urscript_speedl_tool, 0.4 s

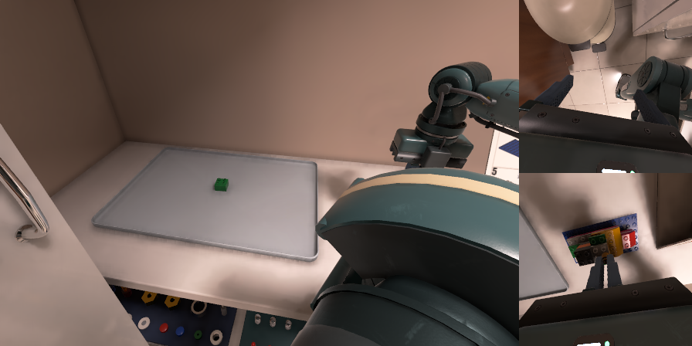R 308 313 384, 0 100 1, 98 0 -22, 8. L -260 681 -236, -8 99 -10, 53 13 84, 110. Base. Head -50 36. Camera 1208, 0 58 81, 100 0 0

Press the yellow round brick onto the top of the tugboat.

speedl(in_tool([0.000, -0.002, -0.030, 0.00, -0.01, 0.00]), a=5) # right
rq_move(202) # right
speedl(in_tool([0.000, 0.000, 0.000, 0.00, 0.00, 0.00]), a=5) # left
rq_move(0) # left
set_base([0.000, 0.000, 0.000])
set_head([0.00, 0.00])
